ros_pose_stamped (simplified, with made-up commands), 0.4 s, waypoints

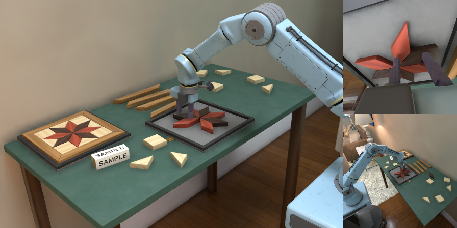R 669 57 53, 2 0 -100, 100 0 2, 45. Base. Camera -181 957 659, 65 -62 -44, -70 -71 -4
pose: {position: {x: 0.6689, y: 0.0572, z: 0.0528}, orientation: {x: 0.707, y: 0.707, z: 0.007, w: 0.009}}
gripper: {position: 0.0447}
base: {forward: 0.0000, left: 0.0000, turn_left: 0.000}

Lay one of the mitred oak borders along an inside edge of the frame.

pose: {position: {x: 0.7837, y: -0.0398, z: 0.0527}, orientation: {x: 0.696, y: 0.713, z: 0.064, w: 0.061}}
gripper: {position: 0.0356}
